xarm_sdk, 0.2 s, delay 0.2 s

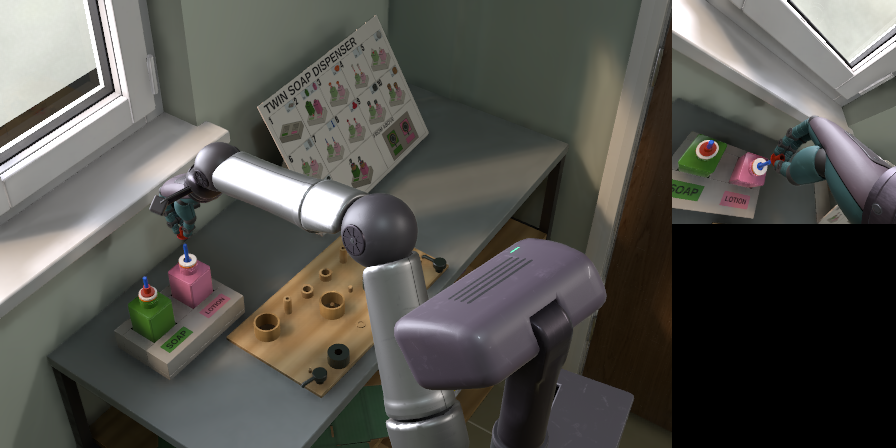R 659 -288 210, 2 -4 -100, 93 -36 3, 3, tips 14 38 124, 24 57 125, 6 56 125, -10 43 56, -22 42 51. Base. Camera -155 716 1354, 34 -66 -67, -89 -45 -1
arm.set_servo_cartesian([659.1, -288.1, 210.0, 178.1, 1.5, 68.8])
arm.set_gripper_position(26)
arm.move_thumb(14.1, 38.3, 124.5)
arm.move_index(23.7, 56.8, 125.0)
arm.move_middle(6.1, 55.6, 125.3)
arm.move_ring(-10.2, 43.0, 55.9)
arm.move_little(-21.8, 41.6, 50.8)
base.move(0.0, 0.0, 0.0)

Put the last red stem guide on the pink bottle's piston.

arm.set_servo_cartesian([659.1, -287.9, 193.1, 177.9, 1.7, 68.9])
arm.set_gripper_position(0)
arm.move_thumb(15.0, 49.8, 120.6)
arm.move_index(22.1, 50.8, 122.9)
arm.move_middle(5.8, 49.6, 122.7)
arm.move_ring(-10.4, 43.2, 55.5)
arm.move_little(-21.1, 40.8, 51.4)
